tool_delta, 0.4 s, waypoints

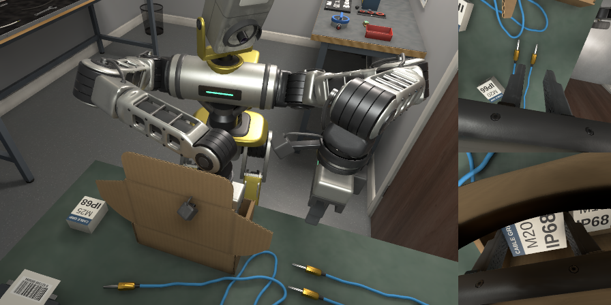R -10 566 392, 0 100 0, -95 0 31, 71. L 161 420 321, -5 100 2, 31 0 95, 26. Base. Camera 1495, 3 68 74, 100 -4 0

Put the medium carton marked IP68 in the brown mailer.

R500501542500500500511 L500500500 B500500500
